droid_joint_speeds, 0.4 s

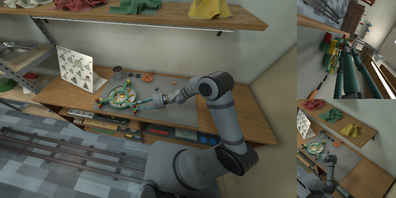R joints 65 -102 44 115 88 73 30, 351 336 108, -16 93 -34, -90 1 44, 30. Torso joints 691. Base. Camera 11 181 676, 58 11 -81, 18 -98 0

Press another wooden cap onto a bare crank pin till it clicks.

[-0.01, 0.01, -0.03, 0.01, 0.00, -0.01, 0.03, 0.86, -0.001, 0.000, 0.000, 0.000]
